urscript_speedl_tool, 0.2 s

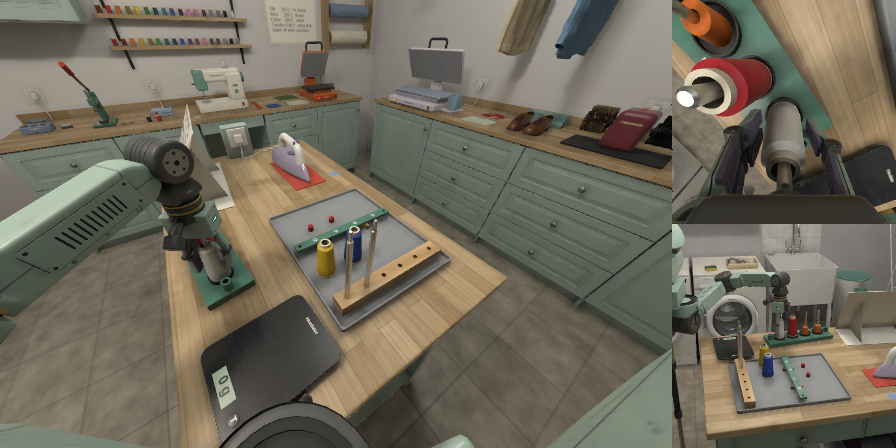R -283 398 344, 0 100 0, 100 0 7, 56. Base. Head -24 40. Camera 1355, 0 64 77, 100 0 0

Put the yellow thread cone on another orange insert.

speedl(in_tool([-0.002, 0.004, -0.150, 0.00, 0.00, 0.00]), a=5)
rq_move(136)
set_base([0.000, 0.000, 0.00])
set_head([0.00, 0.00])
